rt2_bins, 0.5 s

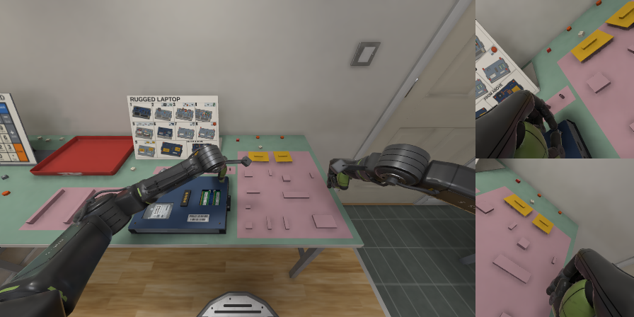R 431 -304 908, -1 1 -100, 100 -1 -1, 0, tips 21 44 80, 17 46 124, 6 43 75, -10 41 66, -23 39 59. L 536 60 826, -1 1 -100, -100 0 1, 0, tips 18 -35 106, 19 -54 108, 7 -43 69, -10 -41 61, -22 -40 55. Base. Head 0 42. Camera 106 -2 1321, 74 0 -67, 0 -100 0

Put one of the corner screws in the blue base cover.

0 128 128 128 128 128 128 255 128 128 128 128 128 128 128 128 128 128 128 128 128 128 128 128 128 125 128 128 128 255 128 128 128 128 128 128 128 128 128 128 128 128 128 128 128 128 128 128 128 128
